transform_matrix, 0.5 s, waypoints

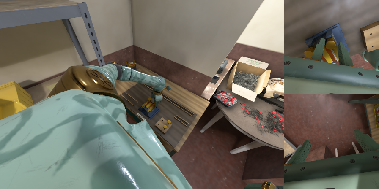R 371 -187 1086, 0 -1 -100, 0 100 -1, 110. L 396 421 927, 1 0 -100, -40 -92 0, 33. Base. Head 60 48. Camera 62 68 1547, 34 58 -74, 86 -51 0
right matrix: -1.000 -0.001 0.003 0.371 -0.001 1.000 -0.005 -0.187 -0.003 -0.005 -1.000 1.086; gripper: 0.110
left matrix: 0.915 -0.403 0.008 0.396 -0.403 -0.915 -0.002 0.421 0.008 -0.001 -1.000 0.927; gripper: 0.033
base: 0.000 0.000 0.000
head: 1.039 0.835

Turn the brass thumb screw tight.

right matrix: -1.000 0.000 0.000 0.371 0.000 1.000 0.000 -0.186 0.000 0.000 -1.000 1.086
left matrix: 0.959 0.284 0.006 0.396 0.285 -0.959 -0.004 0.421 0.005 0.005 -1.000 0.927
head: 1.038 0.835
